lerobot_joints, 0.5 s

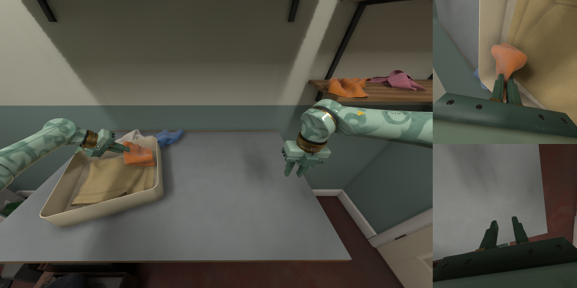R joints 110 52 -110 108 -114 94 30, 466 -261 168, 0 0 -100, -8 -100 0, 31. L joints 76 51 -73 48 139 -74 27, 634 411 115, 39 -52 -76, -25 74 -63, 8. Torso joints 331. Base. Head 0 40. Camera 154 0 557, 77 0 -64, 0 -100 0
{"right_j1.pos": 110.3, "right_j2.pos": 52.2, "right_j3.pos": -109.6, "right_j4.pos": 107.8, "right_j5.pos": -113.6, "right_j6.pos": 94.4, "right_j7.pos": 30.0, "right_grip.pos": 28, "left_j1.pos": 76.4, "left_j2.pos": 51.1, "left_j3.pos": -73.3, "left_j4.pos": 47.6, "left_j5.pos": 138.7, "left_j6.pos": -74.0, "left_j7.pos": 26.6, "left_grip.pos": 7, "t1.pos": 331.1, "forward.pos": 0.0, "left.pos": 0.0, "turn_left.pos": 0.0, "pan.pos": 0.1, "tilt.pos": 40.0}

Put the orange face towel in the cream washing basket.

{"right_j1.pos": 110.3, "right_j2.pos": 52.2, "right_j3.pos": -109.6, "right_j4.pos": 107.9, "right_j5.pos": -113.6, "right_j6.pos": 94.4, "right_j7.pos": 30.0, "right_grip.pos": 28, "left_j1.pos": 73.5, "left_j2.pos": 48.2, "left_j3.pos": -73.5, "left_j4.pos": 38.4, "left_j5.pos": 134.7, "left_j6.pos": -73.9, "left_j7.pos": 20.2, "left_grip.pos": 4, "t1.pos": 331.1, "forward.pos": 0.0, "left.pos": 0.0, "turn_left.pos": 0.0, "pan.pos": 0.1, "tilt.pos": 40.0}
